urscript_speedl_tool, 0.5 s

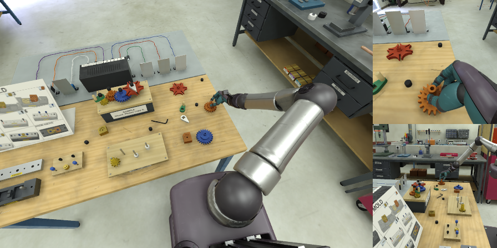R 153 790 649, -62 79 1, 2 0 100, 4, tips 15 33 124, 16 61 125, 7 43 70, -10 40 62, -21 40 56. Base. Camera 837, 0 85 53, 100 0 0

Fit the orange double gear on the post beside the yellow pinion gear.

speedl(in_tool([0.133, -0.042, -0.074, 0.04, 0.00, -0.06]), a=5)
rq_move(255)
set_thumb([0.000, 0.000, 0.000])
set_index([0.000, 0.000, 0.000])
set_middle([0.000, 0.000, -0.009])
set_ring([0.000, 0.002, -0.008])
set_little([-0.001, 0.001, -0.006])
set_base([0.000, 0.000, 0.000])
